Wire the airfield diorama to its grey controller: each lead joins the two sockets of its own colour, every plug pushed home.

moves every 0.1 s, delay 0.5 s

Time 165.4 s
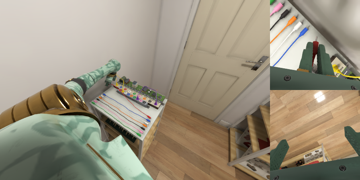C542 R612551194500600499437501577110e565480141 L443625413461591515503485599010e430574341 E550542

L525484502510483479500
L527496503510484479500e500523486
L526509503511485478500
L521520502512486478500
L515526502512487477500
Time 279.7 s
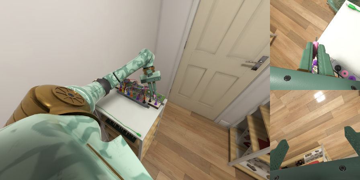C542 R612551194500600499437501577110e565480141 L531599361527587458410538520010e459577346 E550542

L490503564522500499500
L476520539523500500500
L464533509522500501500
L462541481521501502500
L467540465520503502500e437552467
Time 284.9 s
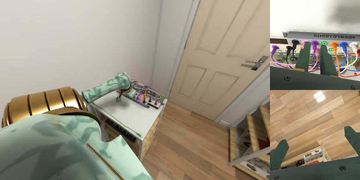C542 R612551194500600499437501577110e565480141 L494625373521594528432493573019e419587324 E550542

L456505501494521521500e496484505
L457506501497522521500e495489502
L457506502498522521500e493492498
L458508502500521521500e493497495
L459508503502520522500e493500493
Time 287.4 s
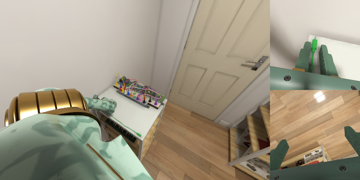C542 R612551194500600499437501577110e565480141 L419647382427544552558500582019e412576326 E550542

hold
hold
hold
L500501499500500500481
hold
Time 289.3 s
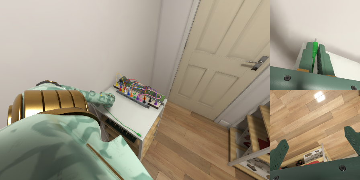C542 R612551194500600499437501577110e565480141 L420637385428548549546481587011e409567329 E550542

L543479516512489475500
L545481515511489474500
L547485514509489473500
L549488513507489472500
L550492512505490472500
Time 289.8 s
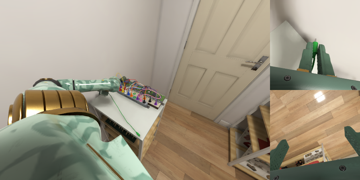C542 R612551194500600499437501577110e565480141 L435619392438562548509445583011e409567330 E550542

L551495510503489472500
L551501509501489472500
L550506508500488472500
L547515506499487472500
L544523505498487472500
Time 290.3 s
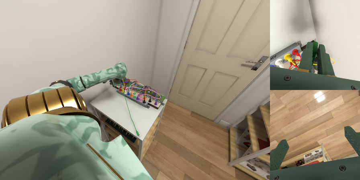C542 R612551194500600499437501577110e565480141 L459610399461578549464438570011e419573335 E550542

L537532504497486473500
L529539502496485475500
L520544501497489483500
L512543501499494491500
L506537500500498496500
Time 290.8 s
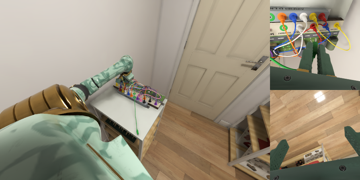C542 R612551194500600499437501577110e565480141 L484611404493589545425466557011e433582337 E550542

L501527499
L499515499
L499506499
hold
hold
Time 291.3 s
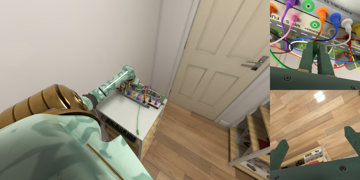C542 R612551194500600499437501577110e565480141 L499629405516590540408499540011e441593331 E550542

hold
hold
L499501500
hold
hold
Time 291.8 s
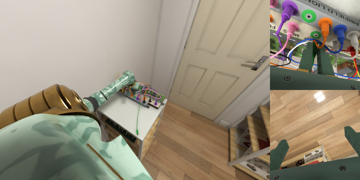C542 R612551194500600499437501577110e565480141 L499637405517590541408500540011e441595329 E550542

hold
L500503499
L501505500
L502505507
L503501514
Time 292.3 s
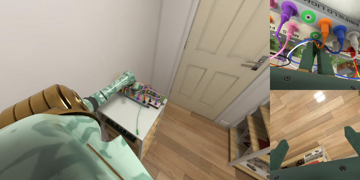C542 R612551194500600499437501577110e565480141 L499637405517590541408500540011e441595329 E550542

L504499518
L503499517
L502499514
L501499510
L501499506
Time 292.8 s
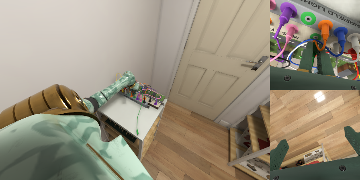C542 R612551194500600499437501577110e565480141 L499639406517590541408499540011e442595330 E550542

L500499501
L498499491
L497499482
L496499477
L496499478
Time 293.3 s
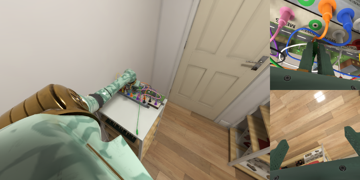C542 R612551194500600499437501577110e565480141 L501639414517590540408500540011e448593334 E550542

L498500486
L499500495
hold
hold
hold
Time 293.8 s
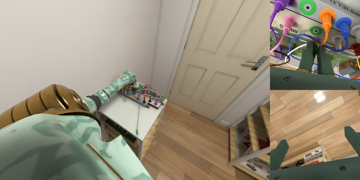C542 R612551194500600499437501577110e565480141 L500638409517590541408499540011e444594331 E550542

hold
hold
hold
L499501500
L499505500
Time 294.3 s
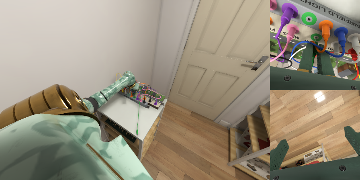C542 R612551194500600499437501577110e565480141 L499638405517590541408500540011e441595329 E550542

L499508500
L500506499
hold
hold
L499505500
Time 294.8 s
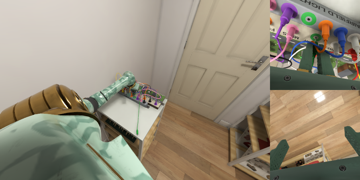C542 R612551194500600499437501577110e565480141 L499638405517590541408500540011e441595329 E550542

L499509499
L499514499
L498517499
L498515499
L498511498
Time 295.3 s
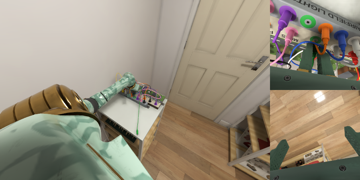C542 R612551194500600499437501577110e565480141 L499640405517590541408500540011e442596329 E550542

L499505499
L499499499498500501510
L500498499498500501507
L500497500
hold
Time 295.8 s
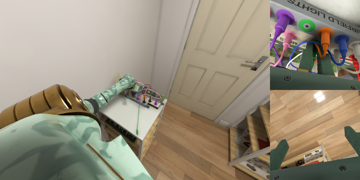C542 R612552194500600499437500577110e565480142 L499643406518589542408500540011e442596329 E550542

L499499500
hold
hold
hold
L497487494e496501497
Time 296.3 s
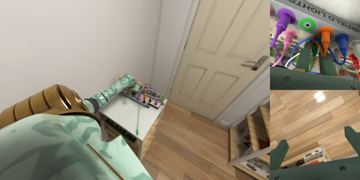C542 R612551194500600499437501577110e565480141 L499642405517590540408500540018e442596329 E550542

L495473488
L492459481
L491452475497499501500
L493453467487496502500
L497459461478494504500e496475524
L501474454474493505500e495468527
L504488448473493506500e493467524
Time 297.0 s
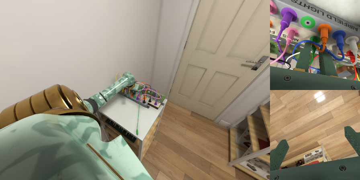C542 R612551194500600499437501577110e565480141 L498637403517590540408500540018e440596327 E550542

L506501444472492505500e496473518
L507509443471492505500e500481513
L508515445471492505500e504490508
L509518446472492505500e507499504
L509521447472492505500e509506500
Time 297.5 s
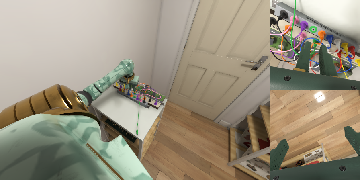C542 R612551194500600499437501577110e565480141 L496616385511598518406504533018e434586334 E550542

L509524448472493505500e510513496
L508528452472493505500e513518493
L507533457473493505500e514523489
L506534467476493504500e516523488
L504532477480494503500e517521488
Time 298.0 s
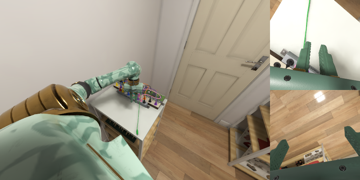C542 R612551194500600499437501577110e565480141 L499622357502596472402507517018e434579340 E550542

L502526487487496502500
L501520493492498502500
L500511498
L500504500
hold
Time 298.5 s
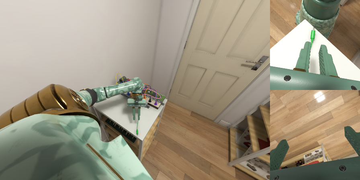C542 R611551194500600499437501577110e565480141 L503637334500572431400502502018e441588336 E550542

L500500500
L500500499
L500502493
L500505486
L500507483
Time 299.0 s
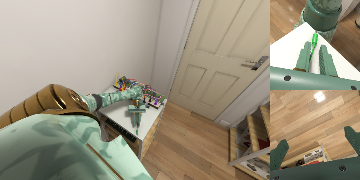C542 R612551194500600499437501577110e565480141 L504646331501562421400500498018e446593333 E550542

L500507484
L500507488
L500507493
L500506497
L500504499
L500502500
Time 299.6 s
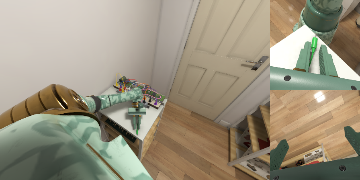C542 R612551194500600499437501577110e565480141 L504647326501562421400499498018e445594331 E550542

hold
hold
L500502500500499500483
hold
hold
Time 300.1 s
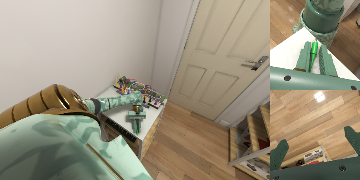C542 R612551194500600499437501577110e565480141 L504650323501562421400500498017e445596329 E550542

hold
hold
hold
L500486504502501499500e496496503
L502469509504502497500
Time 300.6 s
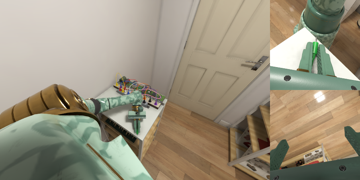C542 R612551194500600499437501577110e565480141 L504650323502561421400500497011e444596329 E550542

L508453518508503492500
L513446525511503488500e491477518
L517444533513504485500e497478518
L521446539514504485500e504480518
L524450544515503485500e512482518
L526454548516502486500e517483517
L526458552517501487500e522485516
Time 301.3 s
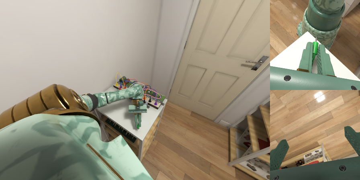C542 R612551194500600499437501577110e565480141 L506637328505568427400508500011e441592333 E550542

L525460554517501488500e526486514
L524463558518501489500e529487513
L522467561519500490500e533487511
L518471564519500492500e535488509
L514474566520500493500e538486507
